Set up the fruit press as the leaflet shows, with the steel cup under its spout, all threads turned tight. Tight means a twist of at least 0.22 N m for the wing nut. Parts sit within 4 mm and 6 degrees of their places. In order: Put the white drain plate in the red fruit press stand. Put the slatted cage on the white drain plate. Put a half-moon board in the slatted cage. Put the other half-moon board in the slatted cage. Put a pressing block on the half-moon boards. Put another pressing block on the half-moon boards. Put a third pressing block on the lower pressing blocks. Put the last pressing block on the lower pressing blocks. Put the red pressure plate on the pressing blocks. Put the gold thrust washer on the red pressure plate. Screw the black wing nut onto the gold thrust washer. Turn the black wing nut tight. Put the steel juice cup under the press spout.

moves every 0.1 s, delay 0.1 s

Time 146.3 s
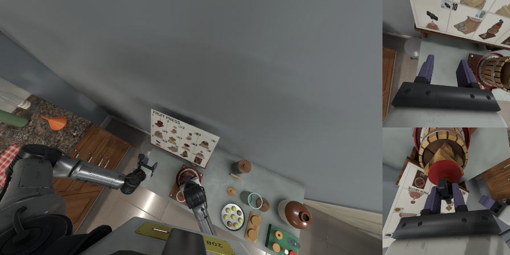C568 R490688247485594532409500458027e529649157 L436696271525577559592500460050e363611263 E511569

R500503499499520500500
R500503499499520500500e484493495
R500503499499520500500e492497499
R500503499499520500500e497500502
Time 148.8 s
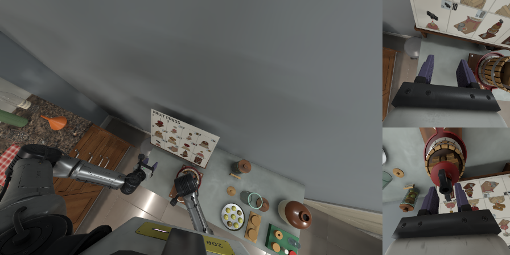C568 R490684247501600503409499541036e522652172 L436696271525577559592500460050e363611263 E511569

R519501491
R523503489
R520506490
R510510491
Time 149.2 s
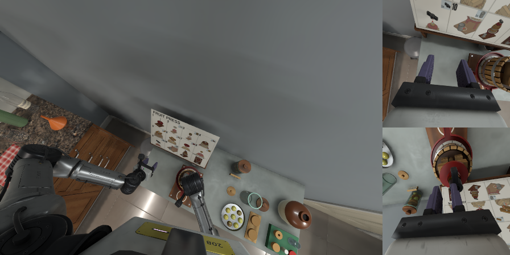C568 R498684243500600500409500541012e528653168 L436696271526577559592500460050e363611263 E511569

R500511491
R497508493
hold
hold
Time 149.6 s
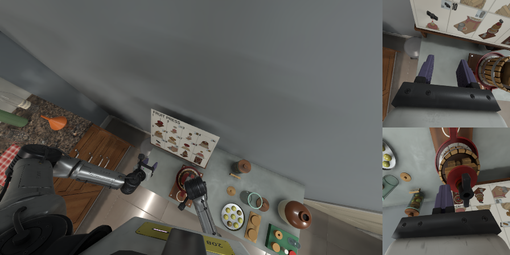C568 R499688240500600500409500541000e529652165 L436696271525577559592500460050e363611263 E511569

hold
R489500493500493500500
R478500487500485500500
R467501491500481500500
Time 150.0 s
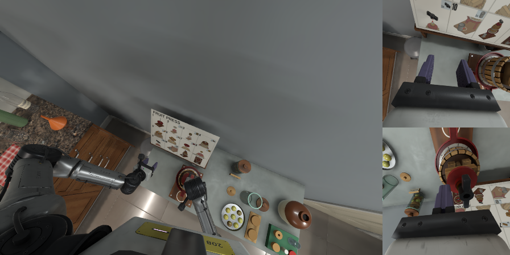C568 R496688239500600500406500535000e530652165 L436696271525577559592500460050e363611263 E511569

R462501504500481500500
R465500521500481500500e488508536
R474500533500481500500
R495499541500481500500
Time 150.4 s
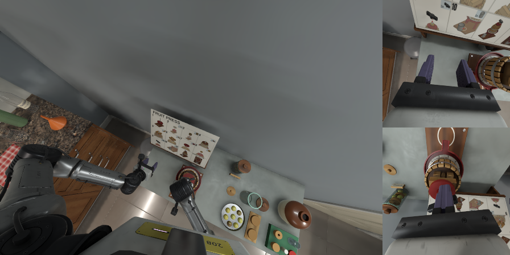C569 R485690244500600500400500509000e528657179 L439699273526577559592500460050e366613265 E511569

R512499540500481500500
R528500530500481501500
R538501515500481500500
R541501496500481500500
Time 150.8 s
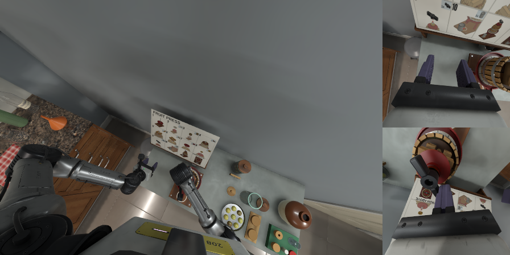C568 R488688256500600500402500481000e534658189 L436696271525577559592500460050e363611263 E511569

R536501480500481500500
R522501465500481500500
R506501459500481500500
R487500462500481500500
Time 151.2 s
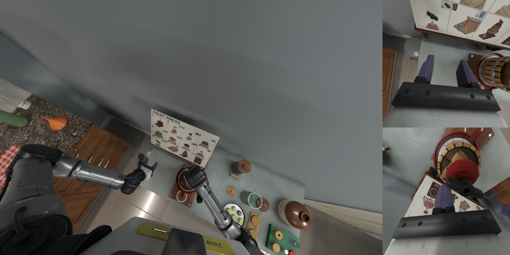C568 R500688247500600500411500455000e549658182 L436696271526577559592500460050e363611263 E511569

R472500471500481500500
R461501487499481500500
R458501503499481500500
R466500523500481500500
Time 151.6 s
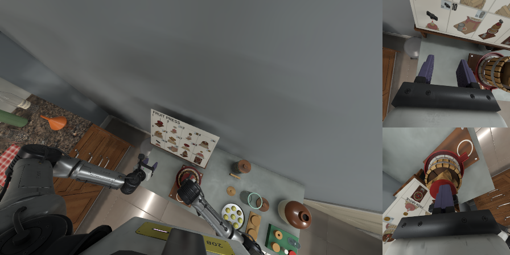C569 R491691239500600500426500433000e548660186 L439699273526577559592500460050e366613265 E511569

R478499535500481500500
R497499541500481500500
R514500539500481501500
R530501528500481501500
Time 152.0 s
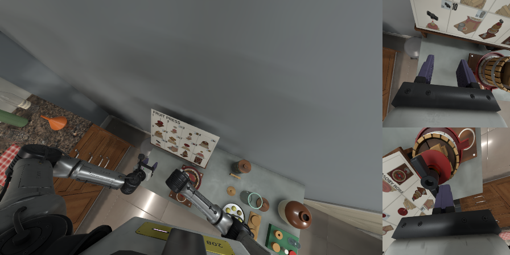C568 R482689251501600500447500415000e544659201 L436696271525577559592500461050e363611263 E511569

R540500514500481500500
R541500493500481500500
R535501477500481500500
R519501464500481500500
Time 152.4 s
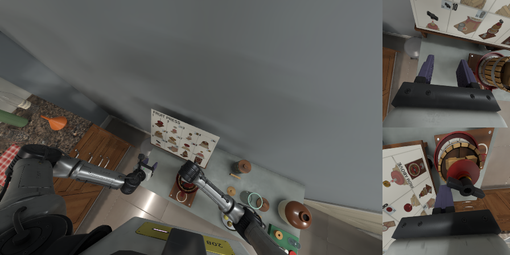C568 R497689254500600500472500404000e561658202 L436696271526577559592500460050e363611263 E511569

R502501459500481500500
R484501463500481500500
R471501471500481500500
R462500488500481500500
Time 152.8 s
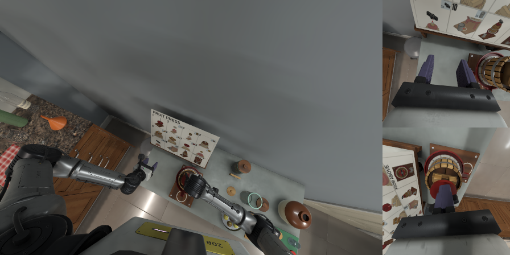C568 R496689239500600500500500400000e564657199 L437696271526577559592500460050e363611263 E511569

R462500502499482500500
R472500512499485500500
R482500514500489500500
R491500510
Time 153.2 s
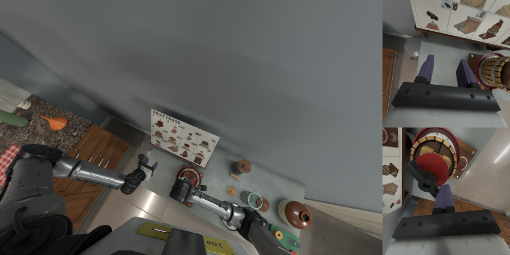C568 R483689240500600500523500403000e555658207 L436696271525577559592500461050e363611263 E511569

R495499506500498500500
hold
R500500502
R500500501
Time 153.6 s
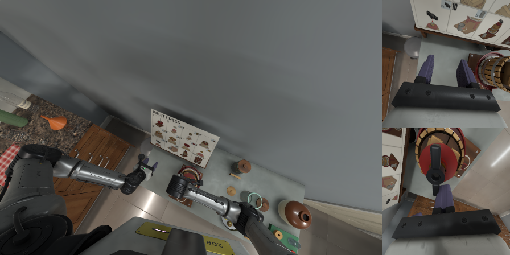C568 R481689242501600500527499404000e554658209 L436696271525577559592500460050e363611263 E511569

hold
R500500503
R498500513
R498500525
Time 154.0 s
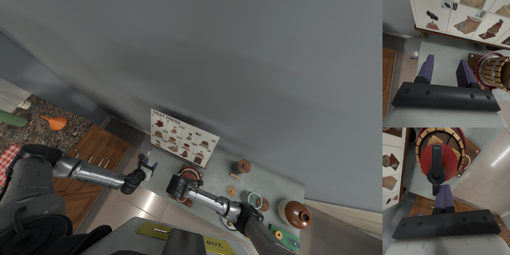C568 R481689242500600500527499404000e554658210 L436696271525577559592500460050e363611263 E511569

R507500534
R519500534
R532500524
R539500510
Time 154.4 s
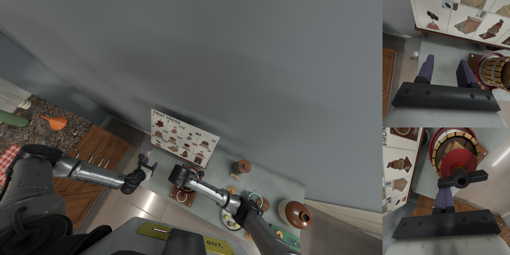C568 R485689255500600500526499404000e558656217 L436696271525577559592500460050e363611263 E511569

R539500491
R532501476
R517501464
R502501459500500500500
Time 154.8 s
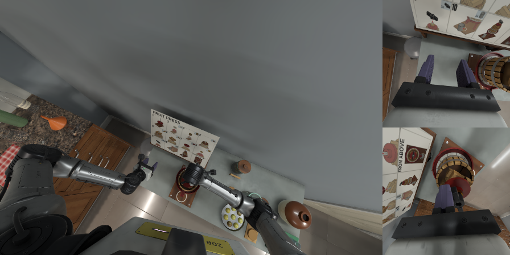C568 R499689250500600500526500404000e570655209 L436696271526577559592500460050e363611263 E511569

R485501463
R470501472
R460500489
R459499505
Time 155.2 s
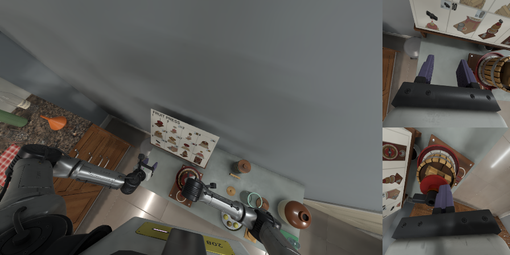C569 R495692239500600500526500403000e566659206 L439699273526577559592500460050e366613265 E511569

R467499523
R479500535
R497500540
R513500539
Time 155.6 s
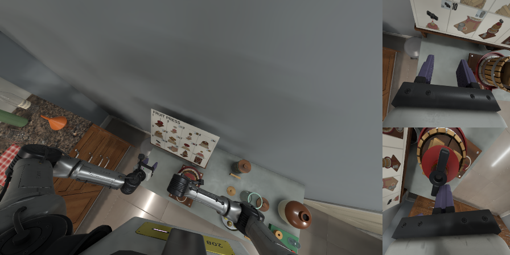C568 R481689247500600500526500404000e553657213 L436696271525577559592500461050e363611263 E511569

R529500528
R537500516
R534500503
R525499495
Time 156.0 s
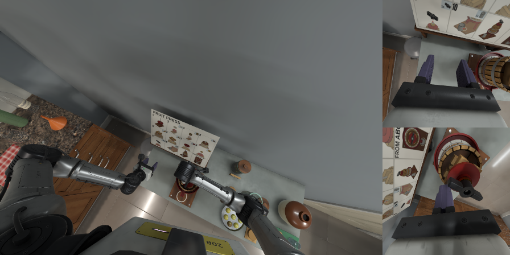C568 R492689257500600500526500404000e563655216 L436696271525577559592500460050e363611263 E511569

R512493493
R502488494500500500534
R492488490e492503494
R486493482
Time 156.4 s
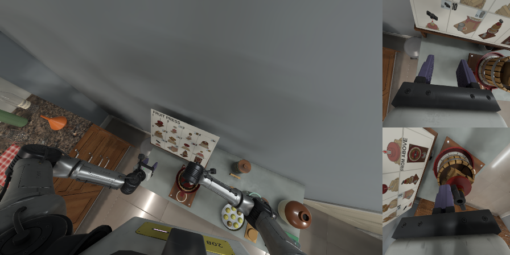C569 R499688257500600500526500403000e568657215 L439698273526577559592500460050e366613265 E511569

R484498479
R487501484500500500531
R493501491
hold
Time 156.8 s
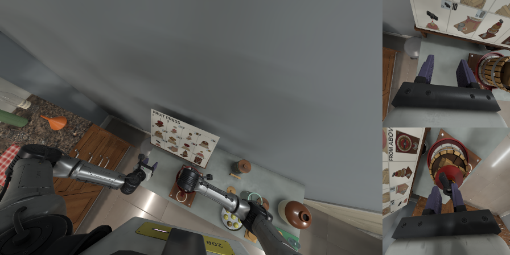C568 R491685247500600500526500404034e561657210 L436696271525577559592500460050e363611263 E511569

hold
R500501501
R500507500
R500513500
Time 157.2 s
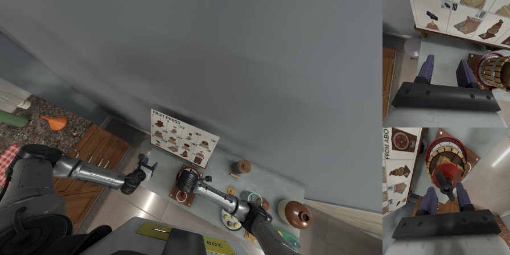C568 R490686247500600500526500404042e562657210 L436696271525577559592500460050e363611263 E511569

R500513500
R500509500
hold
R500501500
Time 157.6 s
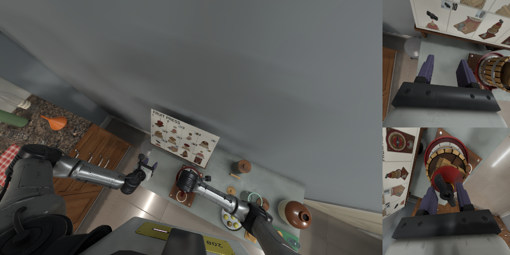C568 R490690247500600500526500404042e562657209 L436696271525577559592500460050e363611263 E511569

hold
R500500501500500500460
R500500500500500500460
R500500500500500500460
hold
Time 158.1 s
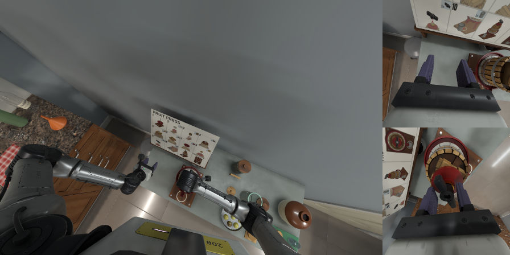C568 R490690247500600500526500404042e562657209 L436696271525577559592500460050e363611263 E511569

R500500500500500500460
hold
hold
hold
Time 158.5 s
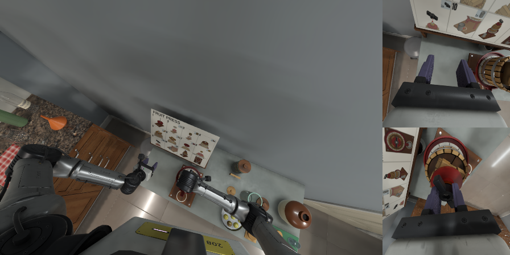C569 R493692249500600500526500403027e565659211 L439699273526577559592500460050e366613265 E511569

R500500501500510500500
R500500501500527500500
R500500501500541500500
R500500501500546500500
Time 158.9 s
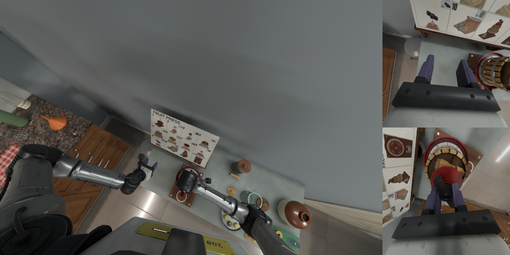C568 R490690247500600500502500400027e558658203 L436696271525577559592500460050e363611263 E511569

R500500501500547500500
R500500501500546500500
R499500501500546500500
R499500501500546500500
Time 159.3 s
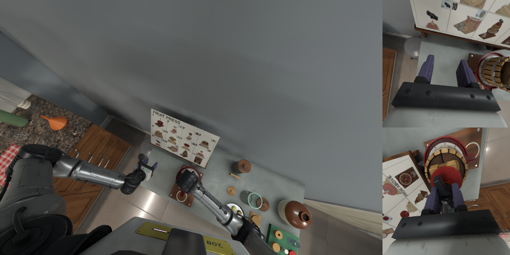C568 R490690247500600500440500420027e548659190 L436696271525577559592500460050e363611263 E511569

R500500501500536500500
R500500501500519500500
hold
hold
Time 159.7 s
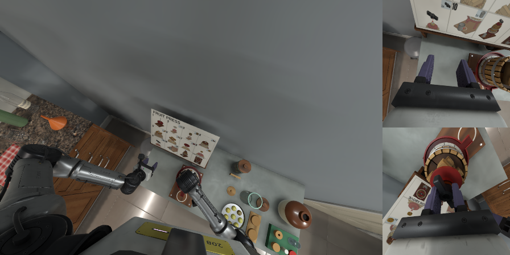C568 R491690247500600500412500452027e541658184 L436696271525577559592500460050e363611263 E511569

R500500501500507500500
R500500501500516500500
R499500501500525500500
R500500501500530500500
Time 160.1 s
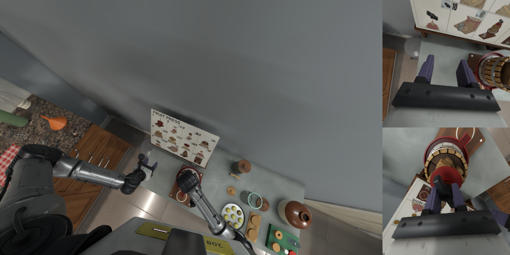C568 R490690247500600500407500465027e537657181 L436696271525577559592500460050e363611263 E511569

R500500501500523500500
hold
hold
hold
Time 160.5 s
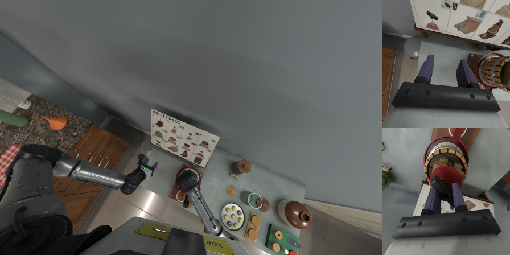C568 R490690247500600500401500487027e533656178 L436696271525577559592500460050e363611263 E511569

R500500500500508500500
R500500500500513500500
R500500500500511500500
hold
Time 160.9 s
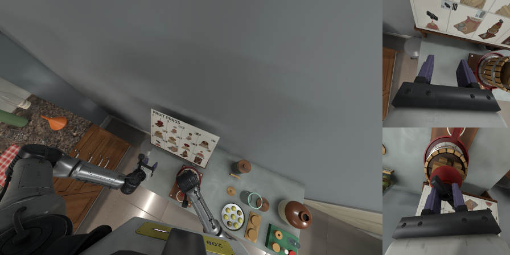C568 R490690247500600500400500496027e531656177 L436696271525577559592500460050e363611263 E511569

hold
R500500500500503500513
hold
hold
hold
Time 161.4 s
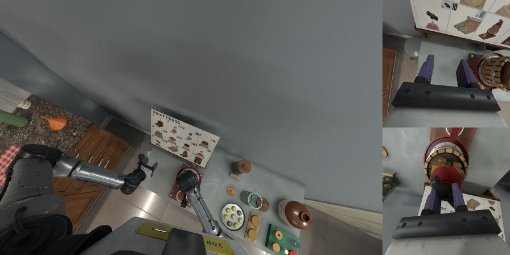C568 R490690247500600500400500497028e531656177 L436696271525577559592500460050e363611263 E511569

hold
hold
R500498500
R500488500
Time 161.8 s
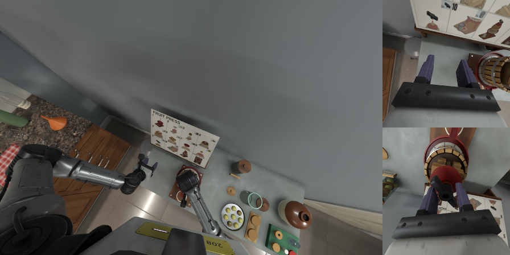C568 R490690247500600500400500499040e531656177 L436696271525577559592500460050e363611263 E511569

R503479500500500500510
R517477502500496500500
R535481504500491500500
R549488506500487500500
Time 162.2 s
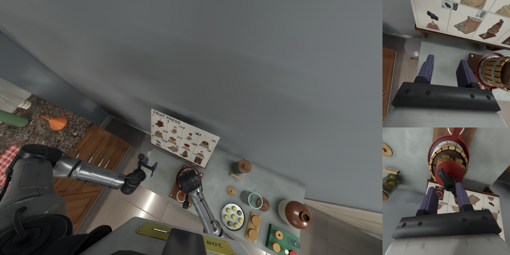C568 R497682248500600500400500493040e534656178 L436696271525577559592500460050e363611263 E511569

R553495506500486500500
R554501507500485500500
R554505507500485500500
R553511506500486499500
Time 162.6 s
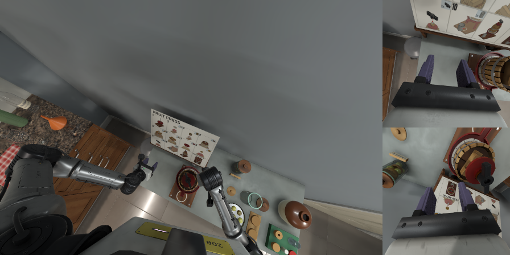C568 R519681250499600500404500473050e553657179 L436696271526577559592500460050e363611263 E511569

R552515506500487499500
R550519506500487500500
R546519506500488500500
R537516504500490500500
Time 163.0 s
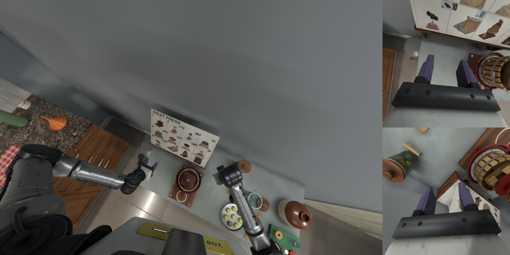C568 R540688253500600500411500455050e572654178 L436696271526577559592500460050e363611263 E511569

R527511503500493500500
R515506501500496500500
hold
hold
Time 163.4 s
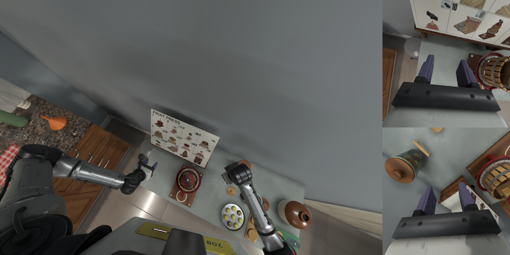C569 R551694255500600500414500449050e581654180 L439699273526577559592500460050e366613265 E511569

hold
R500501500
R500504500e499504500 L500504500e500504500
R499511500e499511500 L500511500e500511500
R499518500e499519500 L500518500e500519500
